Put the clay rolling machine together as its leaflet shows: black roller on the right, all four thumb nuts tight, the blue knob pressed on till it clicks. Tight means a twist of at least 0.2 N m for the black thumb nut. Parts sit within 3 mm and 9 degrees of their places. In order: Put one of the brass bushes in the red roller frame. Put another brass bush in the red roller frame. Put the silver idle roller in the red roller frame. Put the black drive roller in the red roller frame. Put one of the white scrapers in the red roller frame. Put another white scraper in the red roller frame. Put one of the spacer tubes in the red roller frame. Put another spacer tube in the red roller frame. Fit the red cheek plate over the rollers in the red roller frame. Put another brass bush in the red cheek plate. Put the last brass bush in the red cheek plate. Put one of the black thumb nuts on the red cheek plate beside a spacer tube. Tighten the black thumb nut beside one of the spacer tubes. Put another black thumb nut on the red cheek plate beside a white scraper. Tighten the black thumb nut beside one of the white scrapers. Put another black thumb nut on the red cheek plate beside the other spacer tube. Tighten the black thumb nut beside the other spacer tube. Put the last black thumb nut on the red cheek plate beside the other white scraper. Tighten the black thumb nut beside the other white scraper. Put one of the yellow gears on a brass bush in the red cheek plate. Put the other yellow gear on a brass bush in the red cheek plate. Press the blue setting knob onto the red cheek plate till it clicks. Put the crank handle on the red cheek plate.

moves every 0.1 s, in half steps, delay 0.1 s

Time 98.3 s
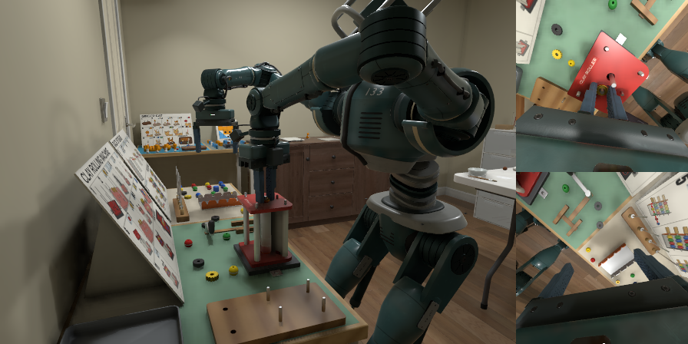C512 R469541501501600499402501520110e506479566 L504557427500600500579500561020e546484368

hold
hold
L500502500500500500510
L500502500500500500509
hold
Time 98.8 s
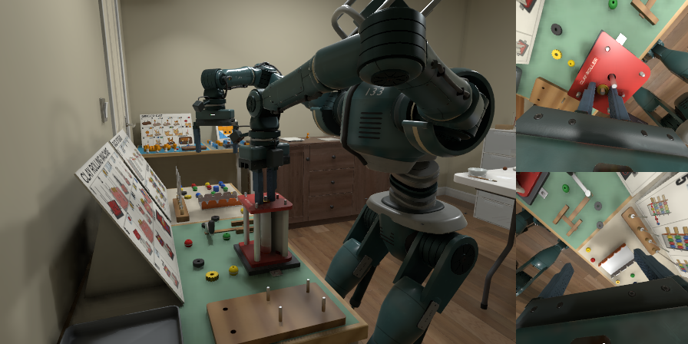C512 R469541501501600499402501520110e506479566 L504557427500600500579500561029e546484368

hold
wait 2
R502510513500504500460 L500486500
R503520529500508500460 L501468497
R506536556500512500460 L501448487500494500500
R509550576500518500460 L504442469500486500500
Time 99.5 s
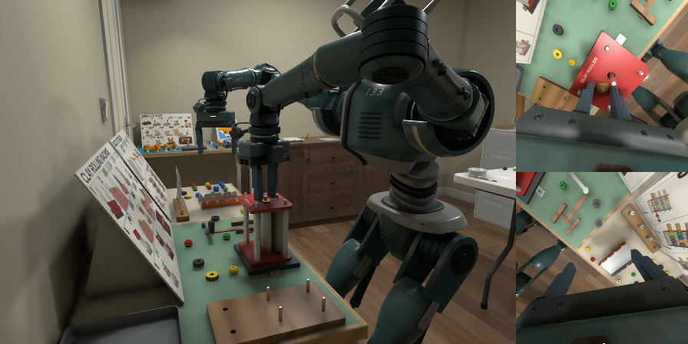C512 R469544505501600499403501524091e508482571 L504553427501600500579500561029e548482367

R511560586500520500460 L508454440500476500500
R511564591502522499460e541558566 L513472415500466500500e560490453
R511564593502522499463 L516486401501460497500e567498449
R511566593502522499500e553562559 L516490396499458498500e568506451
R511564593501522502500 L516492394500456500500e569512455
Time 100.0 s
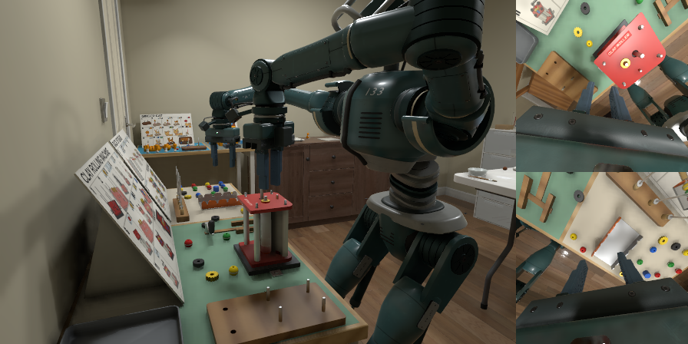C512 R472560529501600499409501542046e520497588 L507544407501600501559499581029e564480355

R513564592501522502500 L515492392500456500500
R513564592500522500500 L517490391499456498500
R510564592502522499500 L516492394497456499500
R509564587502522499500 L514492393497456499500
R509560576500518500500 L516492394499458498500
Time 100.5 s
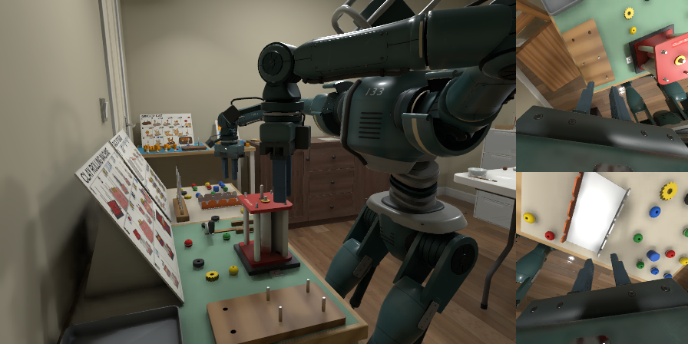C512 R475577553501600499420501560032e534508597 L512541379500600501522499598029e581485346

R506548553500514500500 L516492396500458500500e545512485
R504532531 L514492405498462501500e538508489
R502514513501504502500 L511494429497472499500e523504495
L507498452499482498500
L502498477500490500500
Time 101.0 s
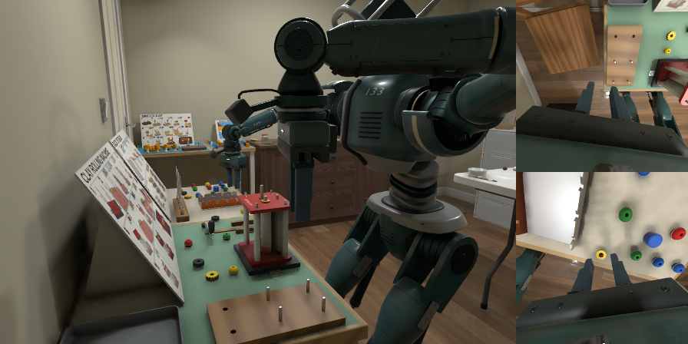C512 R476586563500600499426501567032e538510599 L515540355501600501489499599029e589488344

L500500493
L500500500
hold
hold
R499506498
R499514496
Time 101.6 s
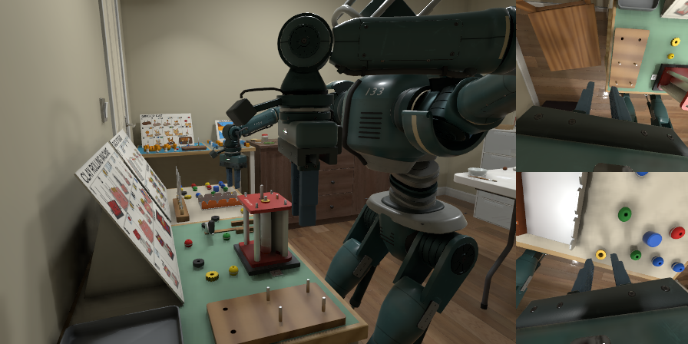C512 R476586563500600499426501567032e538510599 L515539354501600501486499599029e589488343

R498522494
R498524494
R499522496
R499516498500498500500
R500508500
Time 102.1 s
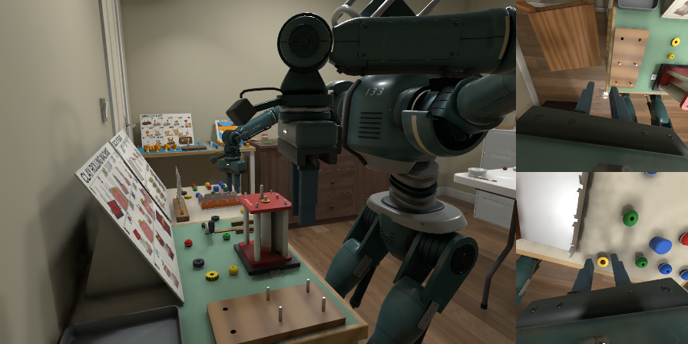C512 R475592562500600499425501567032e535509598 L515539354501600501487499599029e589488343

R500502500500500500500
hold
hold
R500500500500500500468
hold
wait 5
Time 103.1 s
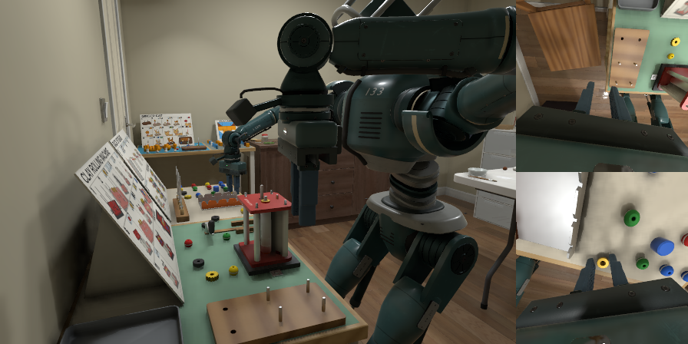C512 R476592562500600499425501567020e535509598 L515539354501600501487499599029e589488343

hold
hold
hold
R499484498
R501468494
R506454477500494500500
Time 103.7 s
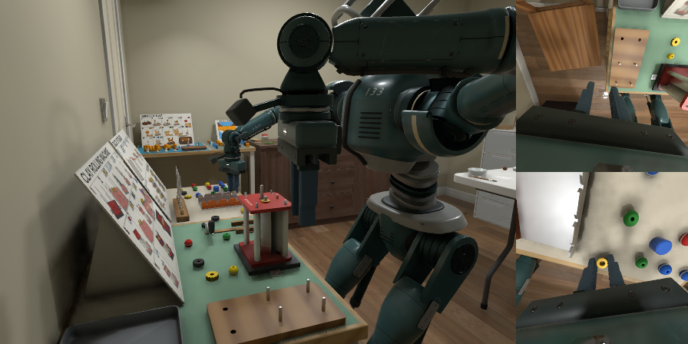C512 R475589561500600499425501567020e536509598 L515539354501600501487499599029e589488343

R511448455500488500500
R514450426500484500500
R518460407500480500500
R520466399501476497500
R523468396499474498500
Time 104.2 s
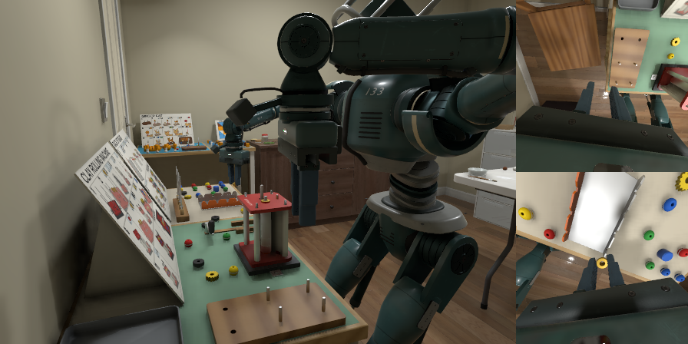C512 R480577542500600500416500554020e529506595 L515539354501600501487499599029e589488343

R522468395500476500500
R522468395500476500500
R522468395499476498500
R520468396497476499500
R522468395498476501500
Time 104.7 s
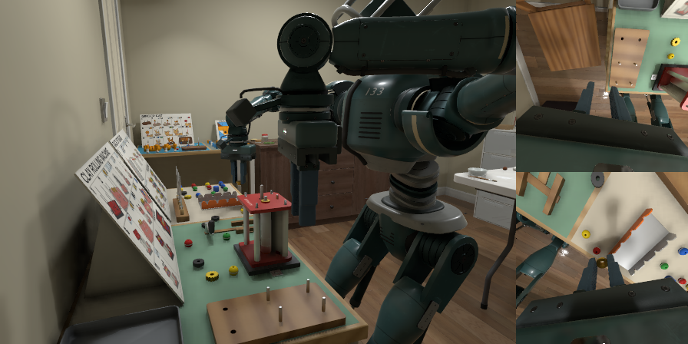C512 R486568514501600500406501533020e513499582 L515539354501600501487499599029e589488344

R522468395500476500500
R523468396499476498500
R522466395499476498500
R521468398498476501500e456470411
R521468398498476501500e463470407
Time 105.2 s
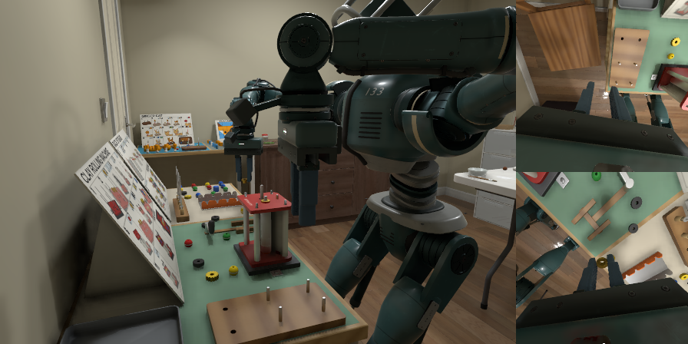C512 R492560486501600500401501511020e498492560 L515539354501600501487499599029e589488344

R523468396499476498500e470472403
R522468395499476498500
R522468395498476501500
R523466396498476501500
R521468398500476500500
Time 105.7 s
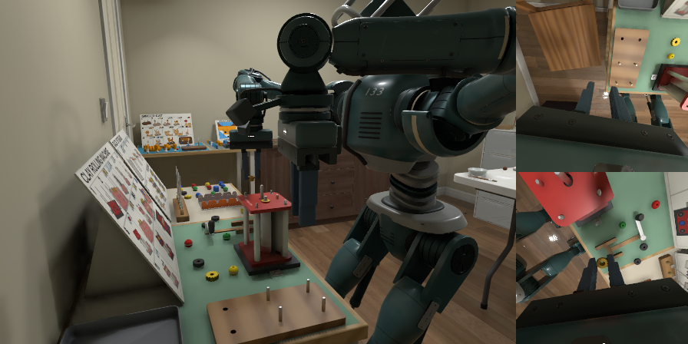C512 R498551459501600500401501489020e492486533 L515539354501600501487499599029e589488344

R521470398500476500500
R522476402500478500500
R518482414498480501500
R514492438497484499500
R509500466497492499500
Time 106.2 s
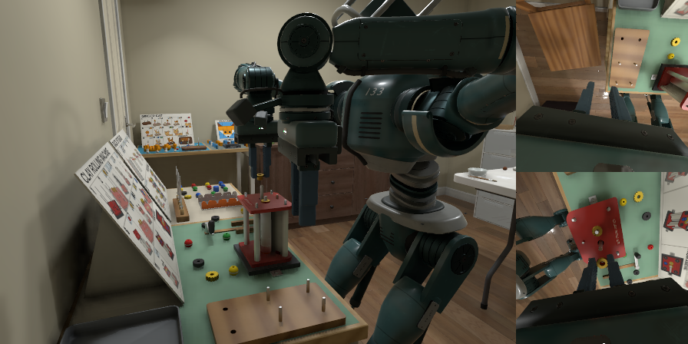C512 R503546436501600500405501470020e494485509 L515540353501600501487499599029e589488344

R503502486
hold
hold
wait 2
R500502500
R499506498
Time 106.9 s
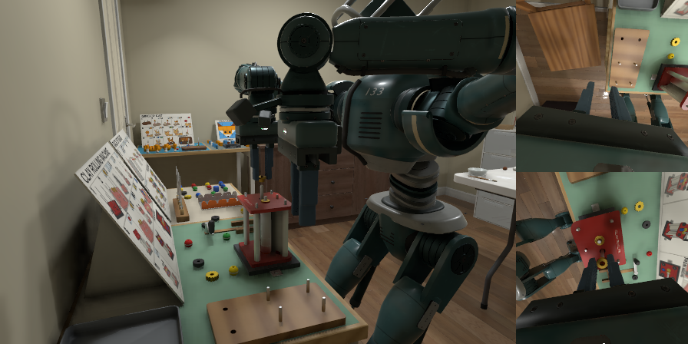C512 R503546434501600500405501470020e494486508 L515539354501600501487499599029e589488343

R499510498
R497512499
R498514501
R500512500
hold
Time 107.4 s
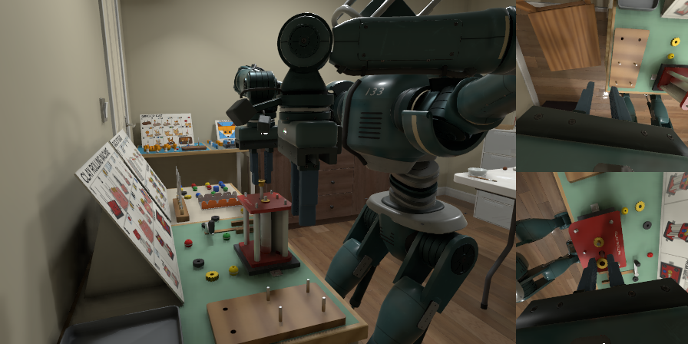C512 R503549434501600500405501470020e494487508 L515539354501600501487499599029e589488343

hold
hold
R500512500
R500524500
R500532500e498510497
R500532500e499506498
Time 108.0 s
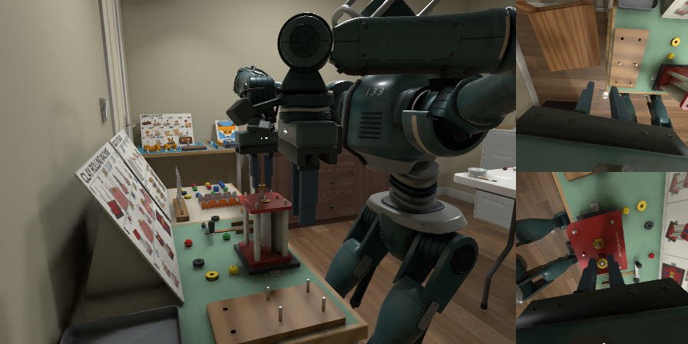C512 R503552433501600500405501470020e494489507 L515539354501600501487499599029e589488343

R500526500e499506498
R500516500e498506501
R500508500e498506501
hold
R500500500
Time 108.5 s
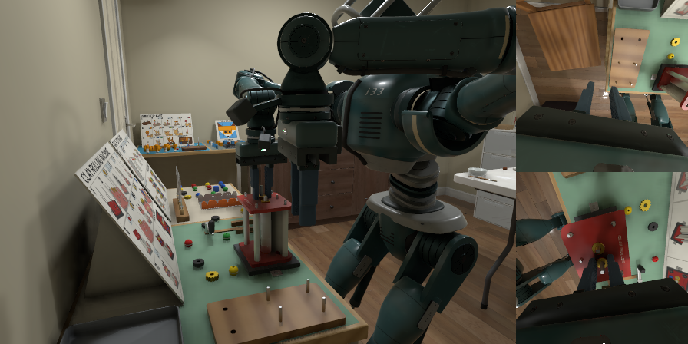C512 R503557434501600500405501470020e493491507 L515540354501600501487499599029e589488343

hold
hold
R500502500
R500506500
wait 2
R500504500500498500510
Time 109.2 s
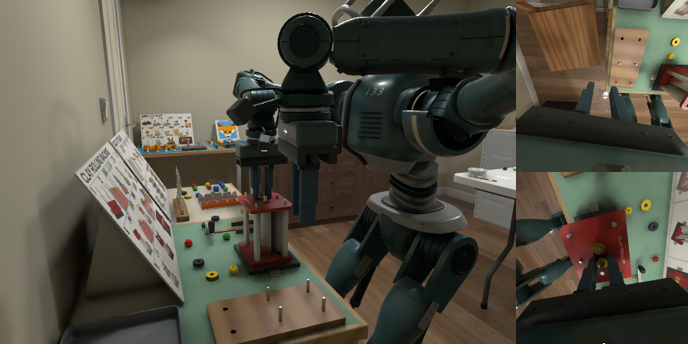C512 R503558434501600499405501470020e493491507 L515539354501600501487499599029e589488343

R502504499500498500509
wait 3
R497504499
hold
hold
R497488499
R497470499
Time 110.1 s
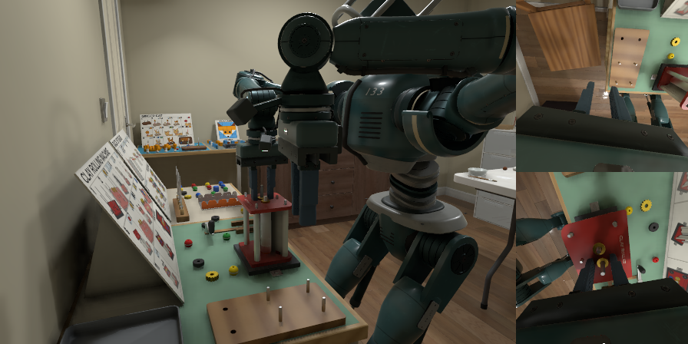C512 R503558434501600500405501469029e493490507 L515539354501600501487499599029e589488343

R496442498
R490426495500496500500
R469436489500488500500
R447466482500478500500
R430506477502472499500
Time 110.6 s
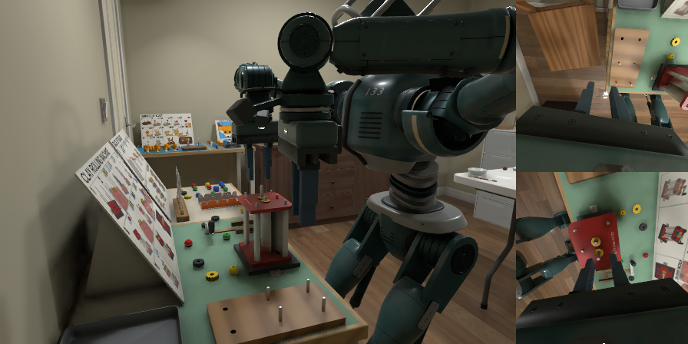C512 R498543432501600499407501463029e495486506 L515539354501600501487499599029e589488343

R423540474502468499500
R427566476500470500500
R435582478498474501500
R442590481499476503500
R447592482499478503500
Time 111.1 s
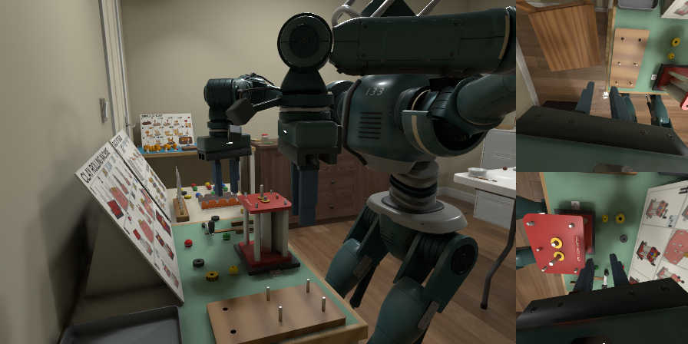C512 R480557425502600500420501441029e495499497 L515539354501600501487499599029e589488343

R450594482500478500500
R450594482500480500500
R459586484498484501500
R469574489499488503500
R482552495499492503500
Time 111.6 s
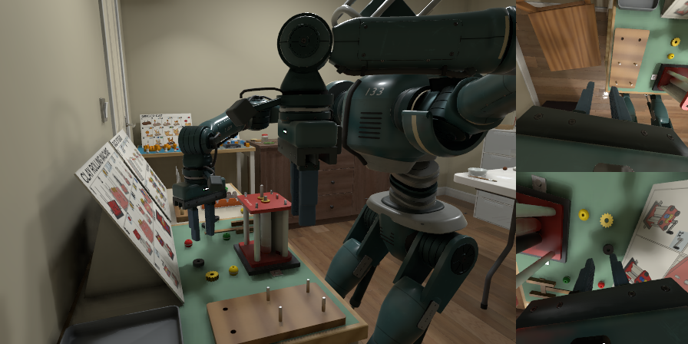C512 R467581421502600500431502428029e500514486 L515539354501600501487499599029e589488343

R493530497
hold
R499504498
R500502500500500500500
hold
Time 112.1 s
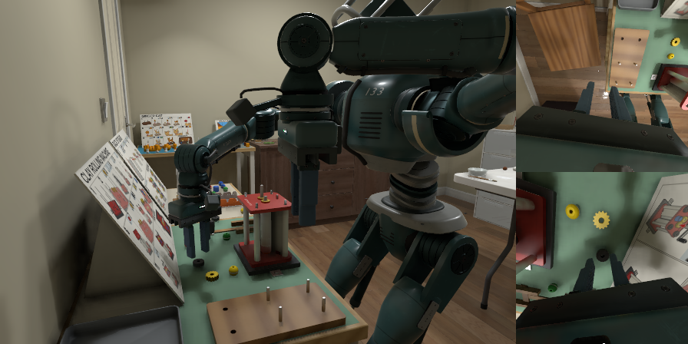C512 R466586421501600500433501426029e502517484 L515539354501600501487499599029e589488343

R500500500
hold
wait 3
R500508500500500500509
R500516500
R500526500
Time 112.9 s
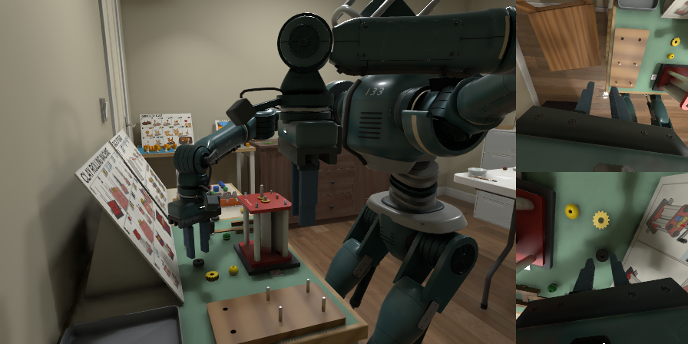C512 R466588421501600500433501426035e502518484 L515539354501600501487499599029e589488343

R499528498
R501526497
R502520499
hold
R498504501
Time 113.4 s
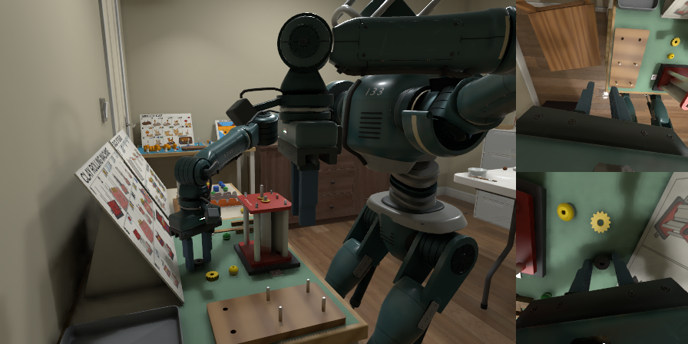C512 R466594420501600500433501426038e504521482 L515539354501600501487499599029e589488343

hold
hold
R502500499500500500462
hold
hold
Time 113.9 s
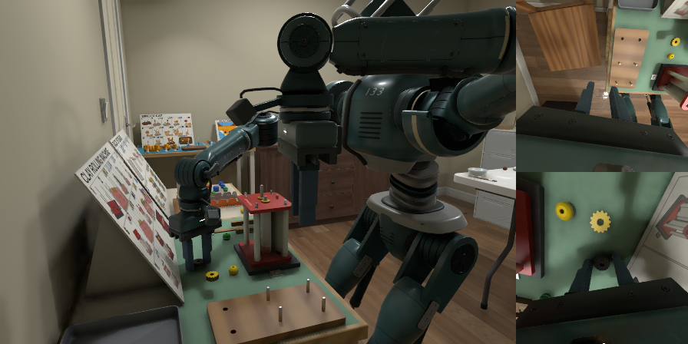C512 R466594420501600500433501426032e504521482 L515539354501600501487499599029e589488343

hold
hold
hold
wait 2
R500484500
R501466502500496500500
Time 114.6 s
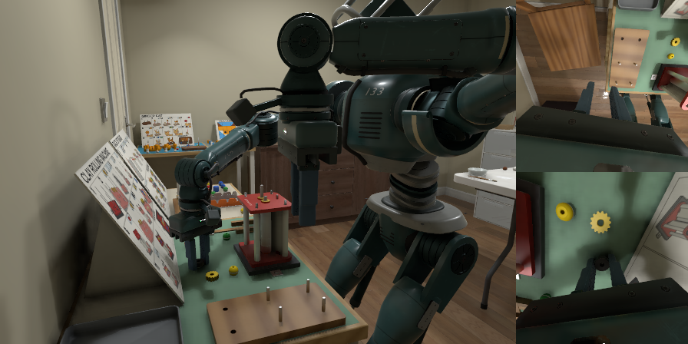C512 R466593420501600500433501426024e503520482 L515540354501600501487499599029e589488343

R507444507500482500500
R516432513500468500500
R526428519500452500500
R534432523499438498500
R536432526501430497500
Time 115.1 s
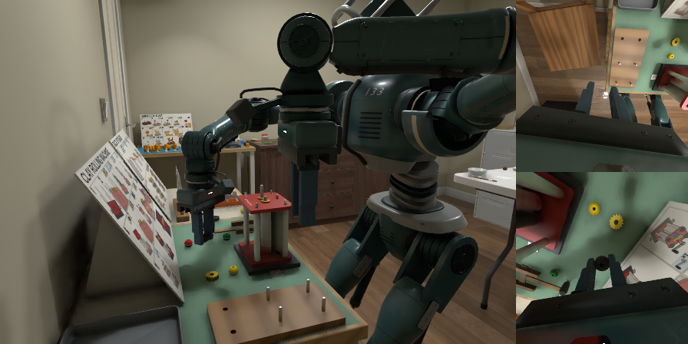C512 R471576424500600499462500407024e496509494 L515539354501600501487499599029e589488343

R537434528502430499500
R539434527502428499500e489452541
R539436527502428499500
R539438527501428497500
R539444527501428497500
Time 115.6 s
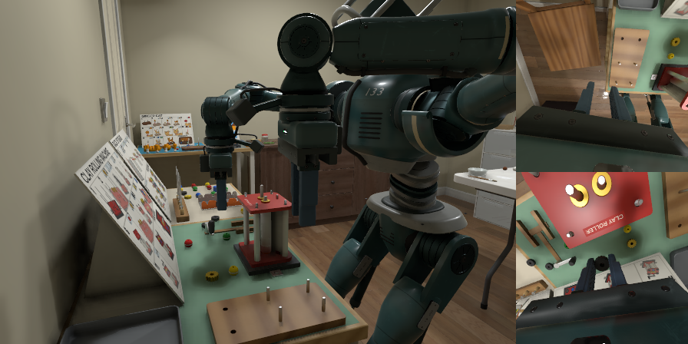C512 R481559431501600500527500404024e492498505 L515539354501600501487499599029e589488343

R539456527500428500500
R539472527500428500500
R537486524502432499500
R530498521502442499500
R522504515502460499500
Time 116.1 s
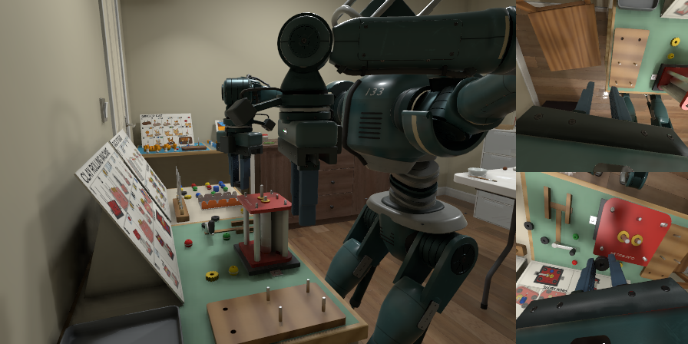C512 R491552438500600500578500438024e491495513 L515539354501600501487499599029e589488344

R514506510499476498500
R508504505500488500500
R501500502500496500500
hold
hold
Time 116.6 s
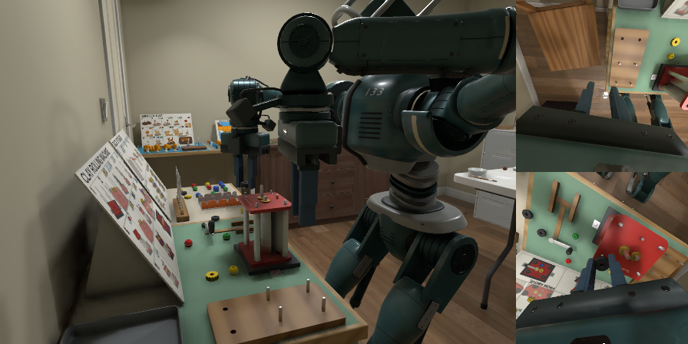C512 R493552440501600500585499447024e491495514 L515539354501600501487499599029e589488343

hold
R500504500
R500506500
R500510500
R500512500
R500514500
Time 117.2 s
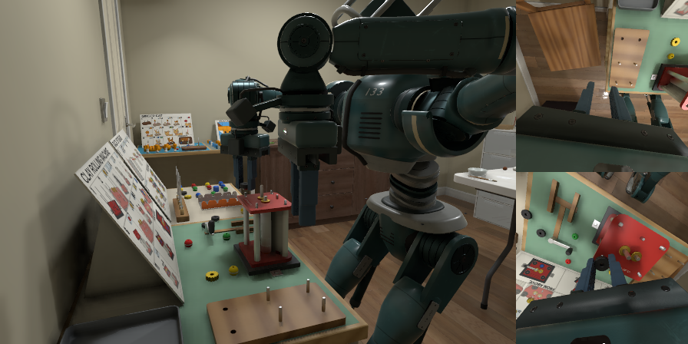C512 R493554440501600500585499447024e491496514 L515539354501600501487499599029e589488343

R500512500
R500512500
R500510500
hold
hold
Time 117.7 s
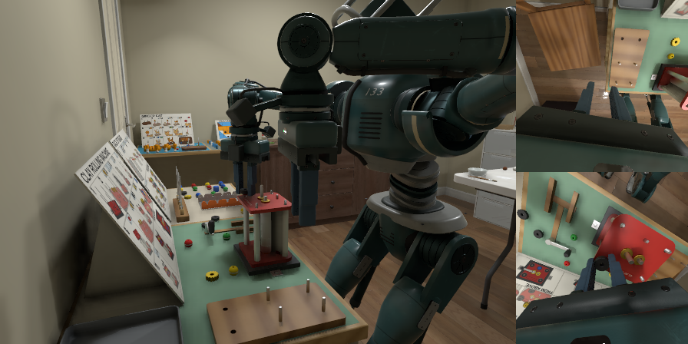C512 R493557439501600500585499447024e490498514 L515539354501600501487499599029e589488343

R500502500500546500500
R500502500500594500500
R500502500500614500500e503482501
R498502501500614500500
R498502501500612500500
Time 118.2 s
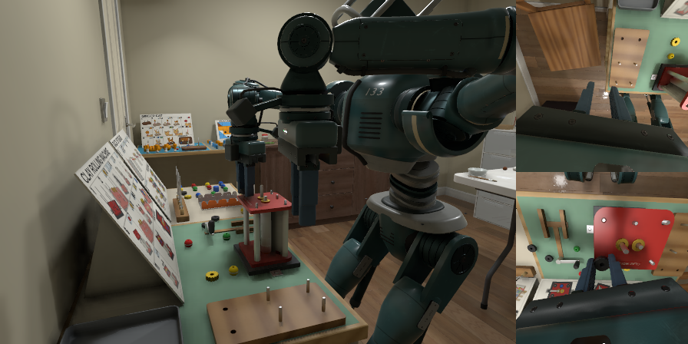C512 R493557439501600500536499407024e491495514 L515539354501600501487499599029e589488343

R498502501500614500500
R498502501500614500500
R498502501500614500500
R498502501502614499500
R498502501502614499500e505482497
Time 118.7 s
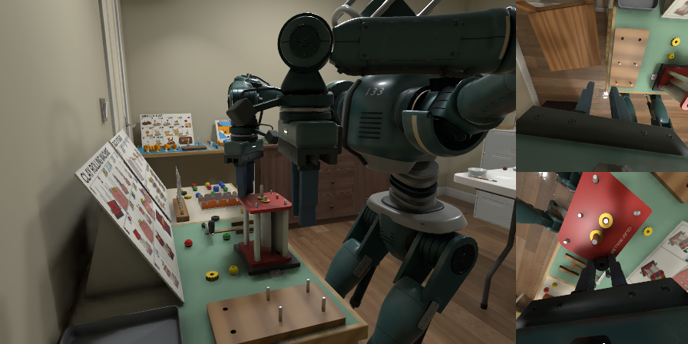C512 R493557439501600499438500422024e491493514 L515539354501600501487499599029e589488343

R498500501500614500500
R499500503503612501500
R499500503502612499500
R499500503500614500500
R499500503500614500500
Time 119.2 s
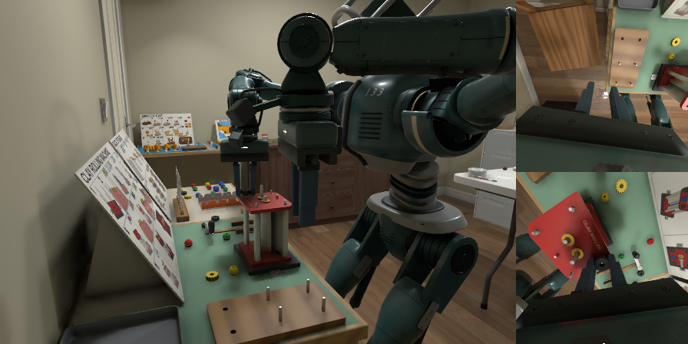C512 R493557439501600499401501514024e492488513 L515539353501600501487499599029e589488343

R499500503502614499500e508474495
R499500503502612499500
R499500503502614499500
R499500503500614500500
R499500503500612500500
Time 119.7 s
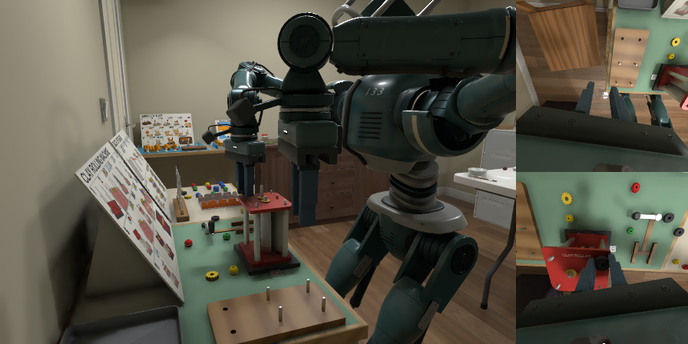C512 R493557439501600499462501593024e494482512 L515540354501600501487499599029e589488344

R500500500502614499500
R500500500502614499500
R500500500500614500500
R500500500500614500500
R500498500502614499500e517470486
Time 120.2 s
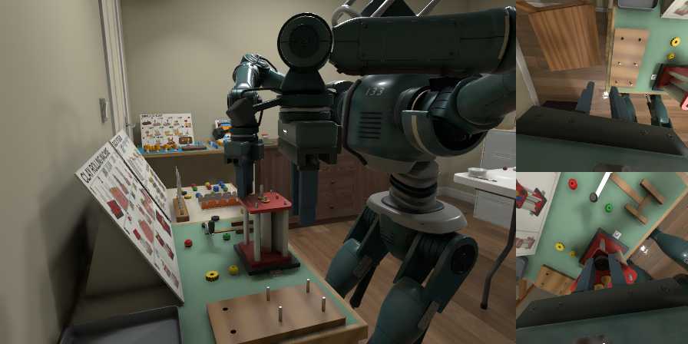C512 R493557439501600499561500579024e497477510 L515539354501600501487499599029e589488344

R500498500500604500500
R498498501500566500500
R497498499500526500500
hold
hold
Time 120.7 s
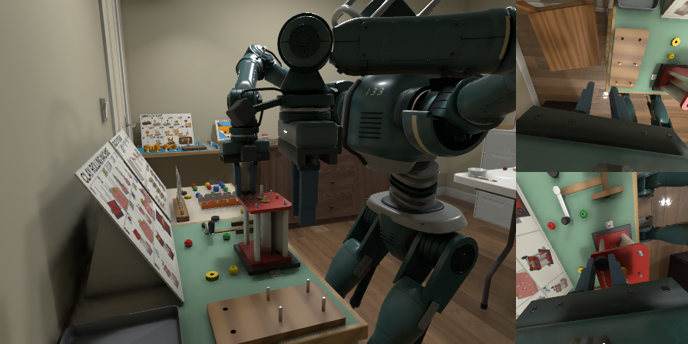C512 R493557440501600499595499530024e500473508 L515539354501600501487499599029e589488343

R497498499500500500510
R497498499500500500509
R500500500
hold
R503500501500490500500
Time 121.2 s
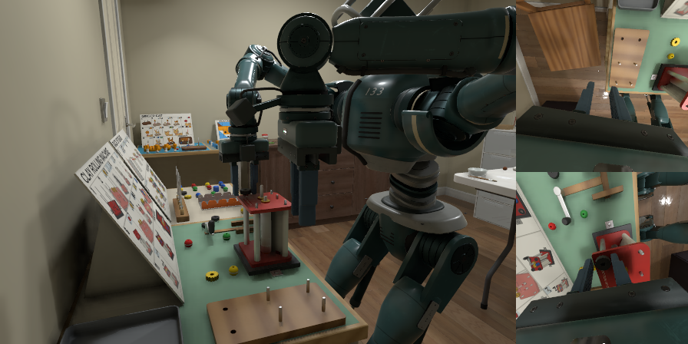C512 R493557439501600499596499529033e500473508 L515539354501600501487499599029e589488343

R503500501500450500500
R500502500500406500500
R500502500500384500500
R500500500500380500500
R500500500500380500500
